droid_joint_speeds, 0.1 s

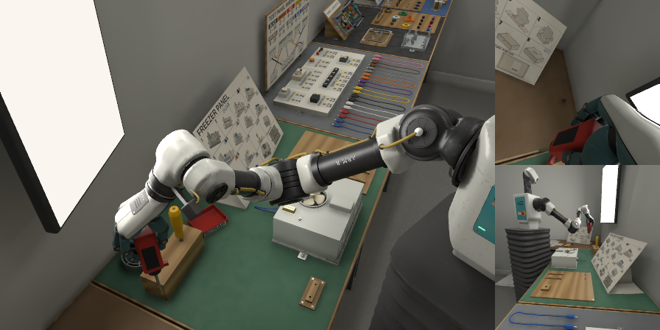R joints 28 44 109 33 -100 21, 490 -452 292, -3 -6 -100, 97 -26 -2, 35, tips 16 19 124, 23 70 125, 5 70 125, -12 69 122, -28 67 109. Torso joints 448. Base. Camera 642 77 927, -47 -60 -64, -77 63 -3

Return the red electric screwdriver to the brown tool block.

[-0.09, 0.08, -0.05, -0.38, -0.13, 0.64, 0.79, 0.000, 0.000, 0.000, 0.000, 0.000, 0.000, 0.000, 0.000, 0.000, 0.000, 0.000, 0.000, 0.000, 0.000, 0.000, 0.000, 0.000, 0.000, 0.00]
